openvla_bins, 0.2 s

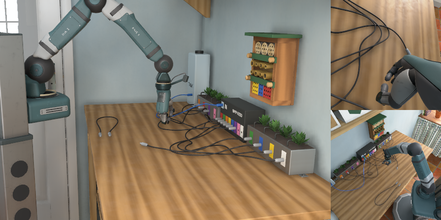R 19 39 1638, 27 66 70, -38 74 -56, 3, tips 18 33 104, 19 58 104, 6 43 72. Base. Camera 479, 2 -97 -22

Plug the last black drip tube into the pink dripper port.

92 129 130 123 130 153 37 128 127 129 128 131 129 128 127 128 128 128 128
